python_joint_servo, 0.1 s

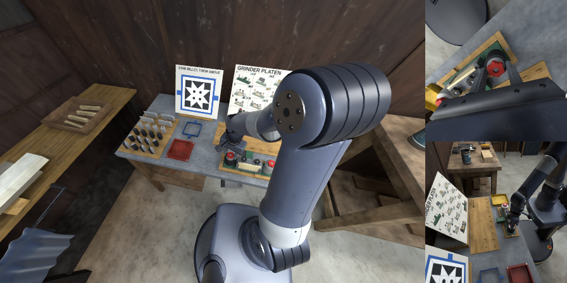R joints -27 28 107 0 46 -133, 383 163 98, 0 -1 -100, 34 94 -1, 43. Torso joints 467. Base. Camera 12 170 703, 57 13 -81, 22 -97 0
arm.servo_j([-0.468, 0.483, 1.863, -0.004, 0.798, -2.325])
arm.gripper.move(0.043)
torso.move(0.467)
base.move(0.000, 0.000, 0.000)

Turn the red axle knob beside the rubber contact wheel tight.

arm.servo_j([-0.469, 0.484, 1.863, -0.005, 0.799, -2.325])
arm.gripper.move(0.029)
